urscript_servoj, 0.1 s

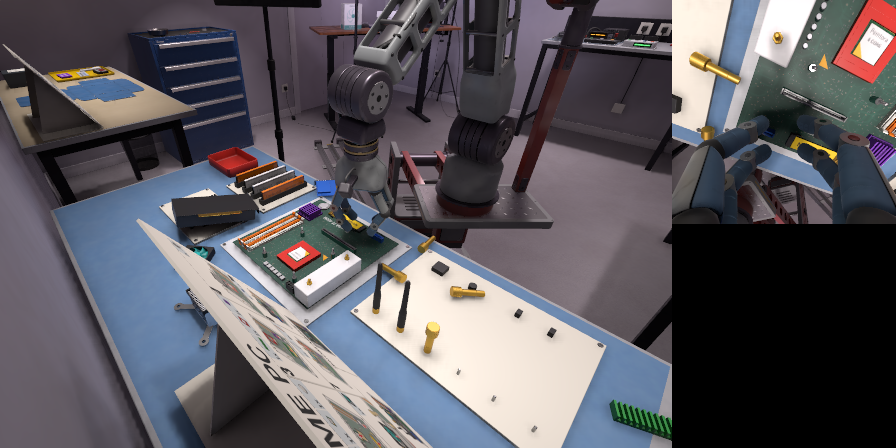R joints 47 14 116 0 54 63, 615 -323 52, -5 5 -100, -34 -94 -3, 30, tips 19 -24 147, 18 23 147, -18 23 147, -18 -23 146. Torso joints 260. Base. Camera 1159 -365 439, -81 -1 -59, -1 100 -1
servoj([0.8255, 0.2513, 2.0242, -0.0046, 0.9405, 1.0938])
rq_move(194)
set_thumb([0.019, -0.024, 0.147])
set_index([0.018, 0.023, 0.147])
set_middle([-0.018, 0.023, 0.147])
set_ring([-0.018, -0.023, 0.146])
set_torso([0.260])
set_base([0.000, 0.000, 0.0000])

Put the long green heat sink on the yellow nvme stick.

servoj([0.6913, 0.2516, 2.0245, 0.0200, 0.9320, 0.9919])
rq_move(191)
set_index([0.018, 0.024, 0.147])
set_middle([-0.018, 0.025, 0.147])
set_ring([-0.018, -0.024, 0.147])
set_base([0.000, 0.000, -0.0003])
